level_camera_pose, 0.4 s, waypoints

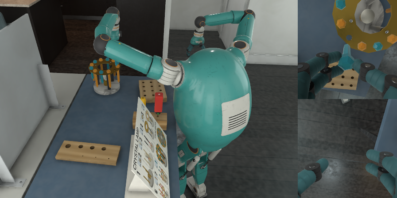R 327 717 1443, 0 100 0, -99 0 -16, 58, tips 0 -38 145, 12 37 147, -12 36 147. L -192 634 1315, 0 100 0, -15 0 99, 13, tips 0 15 145, 12 -17 146, -12 -12 146. Base. Camera 933, 1 60 80, 100 -2 0
R582679611500600500401500484058t500500500i500500500m500500500 L452659579500600500485500599013t500500500i500500500m500500500 B500500500

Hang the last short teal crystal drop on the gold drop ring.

L448664580499600500484500599000t500491497i500510497m500504499
